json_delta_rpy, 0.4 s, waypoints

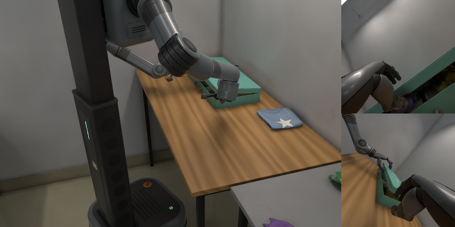R 360 -259 109, 35 36 -87, 60 63 50, 21, tips 17 28 123, 25 66 124, 6 65 125, -14 68 121. L 491 40 107, 75 -31 -59, -55 21 -81, 47, tips 17 -15 124, 26 -78 125, 6 -78 124, -15 -79 121. Base. Camera -523 -1154 725, 49 72 -48, 81 -58 -5

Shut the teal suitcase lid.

{"right": {"position": {"x": 0.5, "y": -0.1, "z": 0.4}, "grip": 0.23, "index": {"index_x": 0.3, "index_y": 0.4, "index_z": 0.6}, "middle": {"middle_x": 0.0, "middle_y": 0.1, "middle_z": 0.1}, "ring": {"ring_x": -0.2, "ring_y": -0.1, "ring_z": 0.0}}, "left": {"position": {"x": -2.3, "y": 0.4, "z": -14.4}, "rotation": {"roll": 0.1, "pitch": 0.1, "yaw": 0.0}, "grip": 0.48, "thumb": {"thumb_x": 0.5, "thumb_y": -1.6, "thumb_z": -0.1}, "index": {"index_x": 0.0, "index_y": -0.3, "index_z": -0.3}, "middle": {"middle_x": 0.0, "middle_y": -1.0, "middle_z": 0.1}, "ring": {"ring_x": -0.3, "ring_y": 0.2, "ring_z": 0.0}}}
